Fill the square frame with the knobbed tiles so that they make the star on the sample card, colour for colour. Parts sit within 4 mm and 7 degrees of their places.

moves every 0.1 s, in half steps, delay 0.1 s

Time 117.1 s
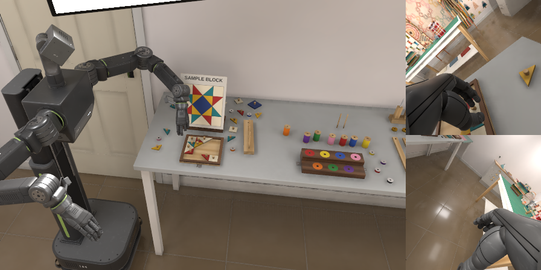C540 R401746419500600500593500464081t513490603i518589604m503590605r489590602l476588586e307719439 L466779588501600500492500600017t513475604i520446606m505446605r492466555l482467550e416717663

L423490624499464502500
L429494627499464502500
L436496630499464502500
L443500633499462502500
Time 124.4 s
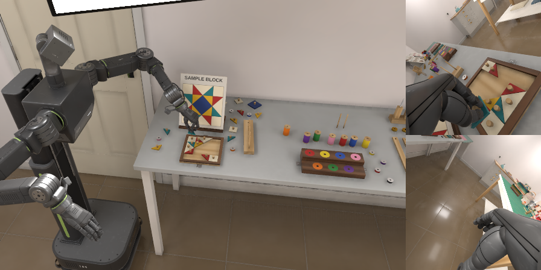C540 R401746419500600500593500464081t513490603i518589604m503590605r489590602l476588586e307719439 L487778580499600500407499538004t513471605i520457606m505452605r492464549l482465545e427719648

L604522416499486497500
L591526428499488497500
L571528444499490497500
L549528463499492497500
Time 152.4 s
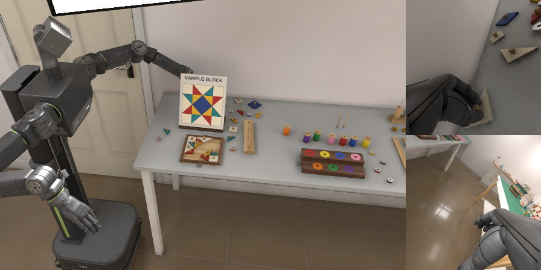C540 R401737419500600500593500464081t513490603i518589604m503590605r489590602l476588586e307711439 L496795684501600500419500441007t513472604i520454606m506451606r491466556l482467550e411714668

L498496499t501492498i500500499
L498492499i500501499l500500498
L498488499t500494499i500502499r500500498l500500498
L497482501
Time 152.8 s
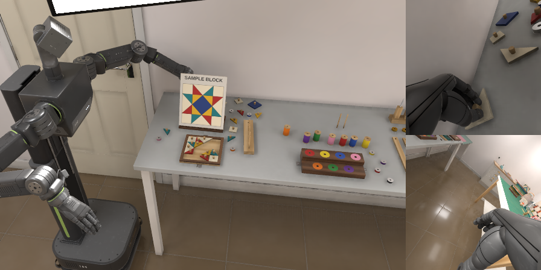C540 R401737419500600500593500464081t513490603i518589604m503590605r489590602l476588586e307711439 L496795684500600500419500441005t513469604i520452605m505452606r492466553l482467548e411713668

L496470499
L493458497500502500500
L477446487500506500500r500499499l500499499
L459438473500512500500
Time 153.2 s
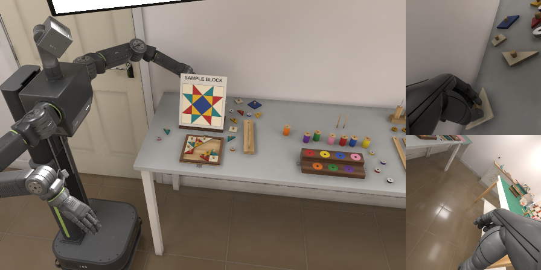C540 R401737419500600500593500464081t513490603i518589604m503590605r489590602l476588586e307711439 L495790683501600500419501441005t513470605i520452605m505452606r492466552l482467547e408711671

L430440455500520500500t499494498i499503499r500499499
L406446439500526500500m500504498r500499499
L390456424499530502500t499493497m500505498r500499498l500500499
L383464415499532502500
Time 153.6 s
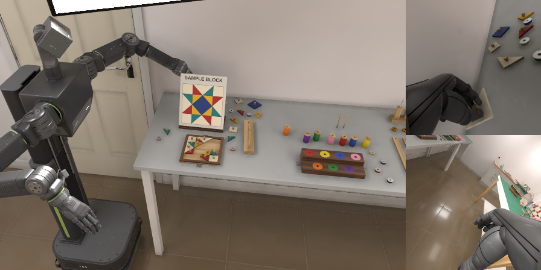C540 R401737419500600500593500464081t513490603i518589604m503590605r489590602l476588586e307711439 L484781676501600501413501450005t513470605i520453605m505452606r492465551l482466546e393707680

L384472407499534502500
L384478401499534502500
L391480395499534502500
L396482388499534502500
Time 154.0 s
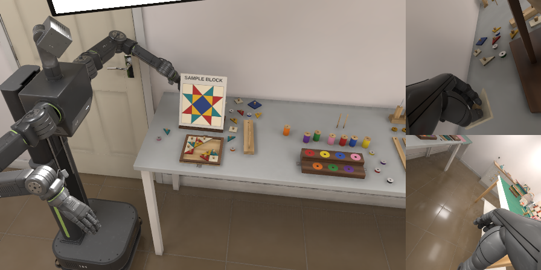C540 R401737419500600500593500464081t513490603i518589604m503590605r489590602l476588586e307711439 L466777662501600501406501467005t513469604i520453605m505452606r492465549l482466545e378708686

L408486378497536501500
L422488370497536503500
L443492361497538503500
L467494356499538504500
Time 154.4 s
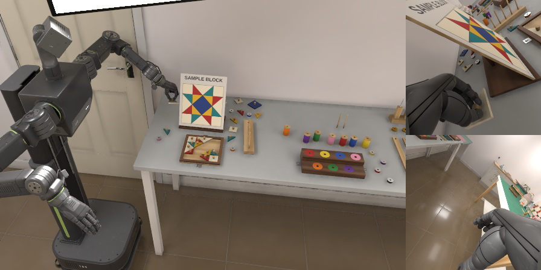C540 R401737419500600500593500464081t513490603i518589604m503590605r489590602l476588586e307711439 L452774642501600501401501485005t513469604i520453605m505452606r492465549l482466545e375708687

L497500355499538502500
L524502357499538502500e626486457
L554504364497536501500e639482443
L573506374497536501500e636480427
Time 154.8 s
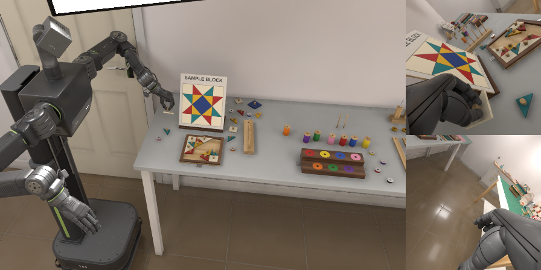C540 R401737419500600500593500464081t513490603i518589604m503590605r489590602l476588586e307710439 L452774619500600501400500506005t513469604i520453605m505452606r492465549l482466545e393707681

L590508385498534499500e630486416
L601508391500532500500e620486410
L611510400499530497500e608492405
L615512405498530499500e598496399
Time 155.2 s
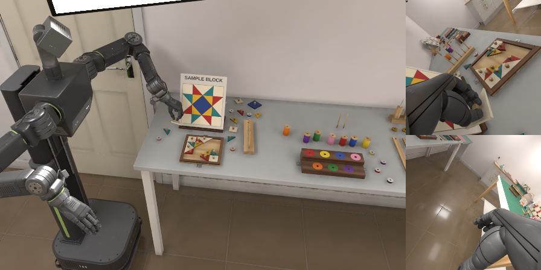C540 R401737419500600500593500464081t513490603i518589604m503590605r489590602l476588586e307710439 L466776600499600501403499525005t513469604i520453605m505452606r492465549l482466545e413704667

L619514411499530497500e589500395
L624514415499528497500e577502391
L624514420499528497500e571506386
L625516423499526497500
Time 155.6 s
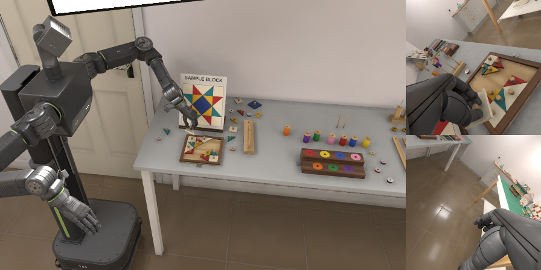C540 R401737419500600500593500464081t513490603i518589604m503590605r489590602l476588586e307711439 L486778586499600501409498540005t513469604i520453605m505452606r492465549l482466545e426704649

L621518427497526497500
L612522434497522497500
L591524448497518497500
L570524463500514496500
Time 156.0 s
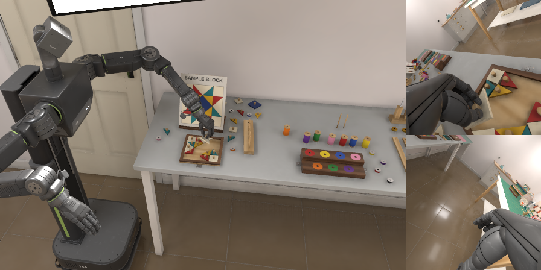C540 R401737419500600500593500464081t513490603i518589604m503590605r489590602l476588586e307711439 L505782574498600501415498553005t513469604i520453605m505452606r492465549l482466545e434711630

L545526479500510496500
L525524491
L512516498499502497500
hold
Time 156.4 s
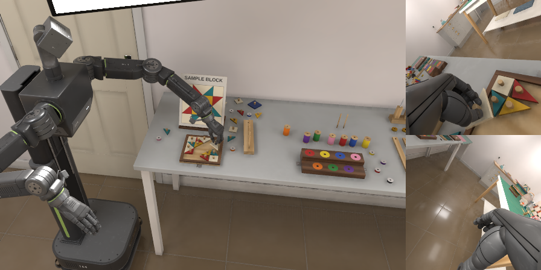C540 R401737419500600500593500464081t513490603i518589604m503590605r489590602l476588586e307711439 L512786569499600501418499558005t513469604i520453605m505452606r492465549l482466545e435717622

hold
hold
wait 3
L499498504
hold
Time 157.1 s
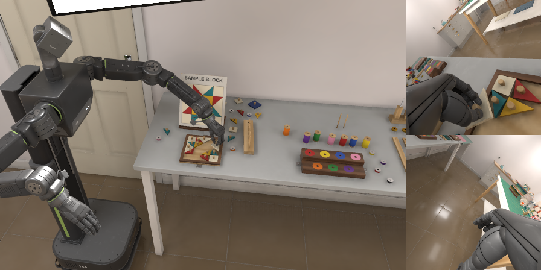C540 R401737419500600500593500464081t513490603i518589604m503590605r489590602l476588586e307711439 L513786569500600501418500558005t513469604i520453605m505452606r492465549l482466545e435718621

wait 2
L496504509499508497500
L497512514497516497500
L497520514497516497500
L496526509
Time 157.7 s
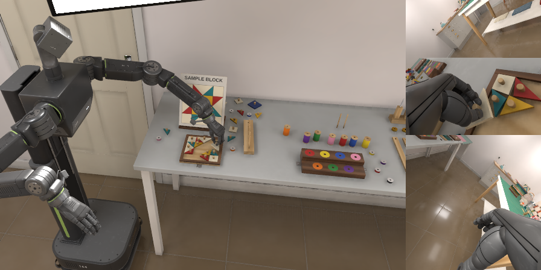C540 R401737419500600500593500464081t513490603i518589604m503590605r489590602l476588586e307711439 L513787570501600500421501562005t513469604i520453605m505452606r492465549l482466545e434720622

L498526506
L497524501
L497518501
L496512499
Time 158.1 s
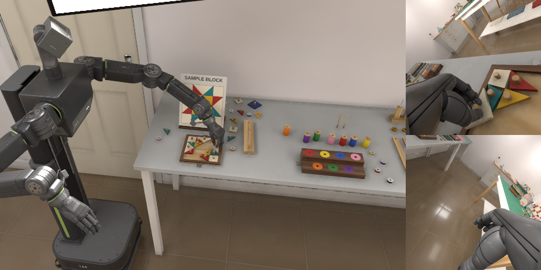C540 R401737419500600500593500464081t513490603i518589604m503590605r489590602l476588586e307711439 L513792571501600499423502564005t513469604i520453605m505452606r492465549l482466545e434723621

L497506492
L497508486
L498508484
L498510484
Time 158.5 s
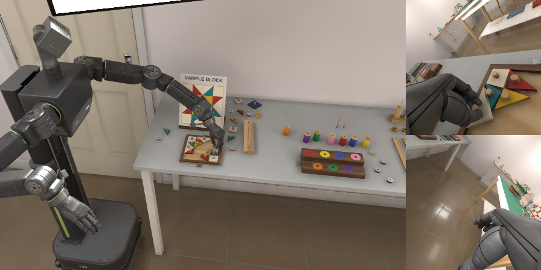C540 R401737419500600500593500464081t513490603i518589604m503590605r489590602l476588586e307711439 L513792570502600499423502564005t511470604i519454605m505452606r492465549l482466545e434724619

hold
L497510490
Lt506490499i500501500l501499499
hold
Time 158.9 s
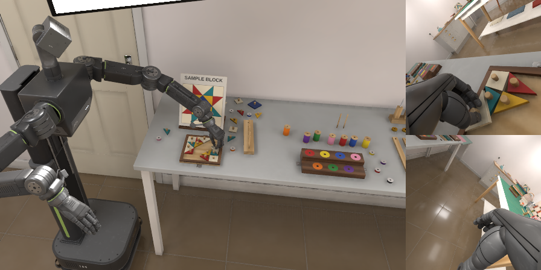C540 R401737419500600500593500464081t513490603i518589604m503590605r489590602l476588586e307711439 L513792569502600500423501564006t507473604i519456604m505453606r492465549l482466545e434724618

hold
Lt509489498m500504498
L499508497
L499502497
L497494497
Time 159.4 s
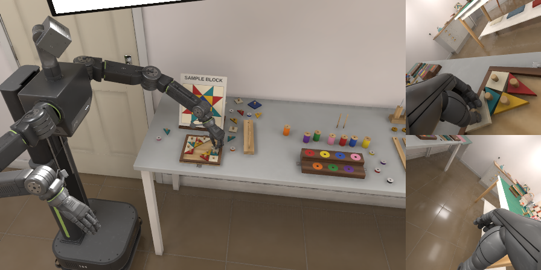C540 R401737419500600500593500464081t513490603i518589604m503590605r489590602l476588586e307711439 L513792569502600500423501564006t507472605i519456604m505453605r492465549l482465544e434724618

L497484497
L496474499
L497468501t502494498i500499500e506472507
L497472503t498498499m500501500l500500501e505480504
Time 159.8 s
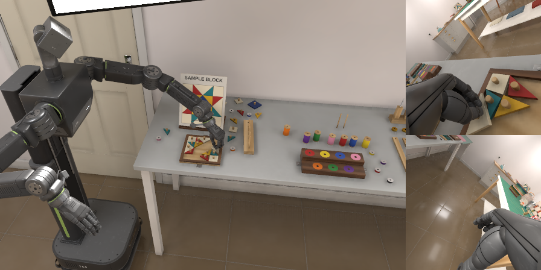C540 R401737419500600500593500464081t513490603i518589604m503590605r489590602l476588586e307711439 L513790567501600499423501564000t515465604i519455604m505456604r492465549l482465544e434721620

Lt498498499i500501500
L497492503t498499501i500502501m500502502r500502506l500502506
Lm500502501
Li500503501m500500501r500501505
